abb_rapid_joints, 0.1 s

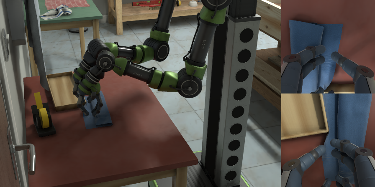R joints -28 13 98 -18 -75 -153, 557 -10 815, 0 0 -100, -100 0 0, 9, tips 0 -14 146, 12 13 147, -12 13 147. L joints -18 6 105 -12 -71 -163, 553 97 807, 3 0 -100, 100 0 3, 10, tips 0 14 146, 12 -14 147, -12 -13 147. Torso joints 565. Base. Camera 704 1566 1650, -22 -86 -46, -97 25 -1
T_ROB_R: MoveAbsJ [-27.7,13.4,97.7,-18.3,-75.4,-153.3], vmax, fine, tool0;
T_ROB_R: g_MoveTo 9.4;
T_ROB_R: Set_thumb [0.0,-13.6,145.6];
T_ROB_R: Set_index [11.5,12.6,146.7];
T_ROB_R: Set_middle [-11.5,13.0,146.7];
T_ROB_L: MoveAbsJ [-17.6,6.4,105.0,-12.4,-71.3,-162.8], vmax, fine, tool0;
T_ROB_L: g_MoveTo 10.5;
T_ROB_L: Set_thumb [0.0,14.3,145.7];
T_ROB_L: Set_index [11.5,-13.6,146.8];
T_ROB_L: Set_middle [-11.5,-12.9,146.7];
Set_torso [565.3];
Set_base [0.0,0.0,0.0];

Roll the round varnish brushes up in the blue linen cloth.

T_ROB_R: MoveAbsJ [-27.8,11.8,94.6,-18.6,-70.9,-151.8], vmax, fine, tool0;
T_ROB_R: Set_thumb [0.0,-13.9,145.7];
T_ROB_R: Set_index [11.5,13.2,147.1];
T_ROB_R: Set_middle [-11.5,12.7,147.0];
T_ROB_L: MoveAbsJ [-17.1,6.7,100.8,-11.8,-69.1,-162.5], vmax, fine, tool0;
T_ROB_L: g_MoveTo 10.4;
T_ROB_L: Set_thumb [0.0,14.7,144.9];
T_ROB_L: Set_index [11.5,-13.3,146.7];
T_ROB_L: Set_middle [-11.5,-12.7,146.7];
Set_base [-0.1,0.0,0.0];
